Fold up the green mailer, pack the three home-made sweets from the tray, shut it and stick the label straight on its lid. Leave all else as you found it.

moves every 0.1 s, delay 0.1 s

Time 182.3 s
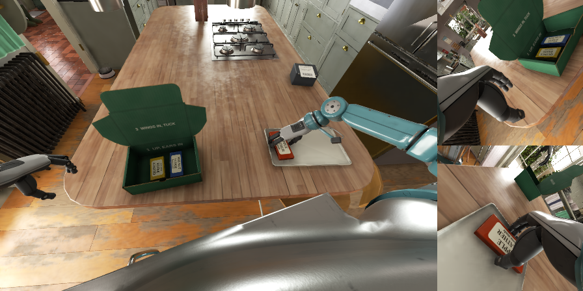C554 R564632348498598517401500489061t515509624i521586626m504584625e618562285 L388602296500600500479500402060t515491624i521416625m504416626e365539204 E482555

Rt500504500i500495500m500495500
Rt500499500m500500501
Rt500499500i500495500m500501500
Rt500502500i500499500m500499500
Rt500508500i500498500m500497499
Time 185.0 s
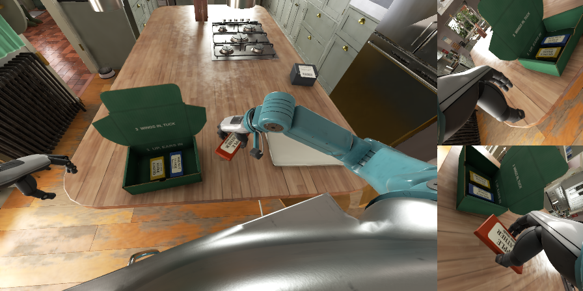C554 R505606332511598513420501560056t515511624i521581625m504582625e585585301 L388602296500600500479500402060t515491624i521416625m504416626e365539204 E482555

R446499490501515500500
R446499490501515500500
R446499490500515501500
R446499491500515501500
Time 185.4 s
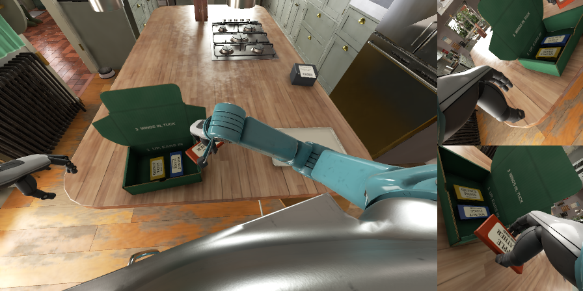C554 R483606328514598511436501577056t515511624i521581625m504582625e556591304 L388602296500600500479500402060t515491624i521416625m504416626e365539204 E482555

R446500491500515500500
R446500490500515500500e438491494
R446500490501515500500e444481499
R450505491501515501500e452474503
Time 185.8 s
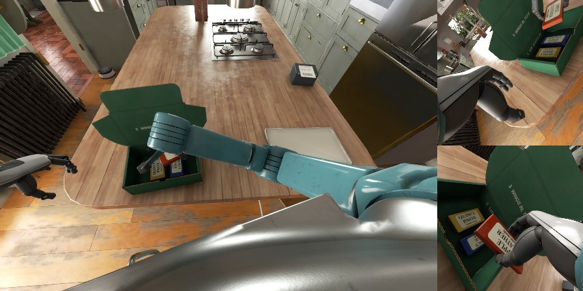C554 R460606324517598507454501589056t515511624i521581625m504582625e530587302 L388602296500600500479500402060t515491624i521416625m504416626e365539204 E482555

R458509493501514501500e460474502
R476508496500509501500e477484501
R491503499
hold
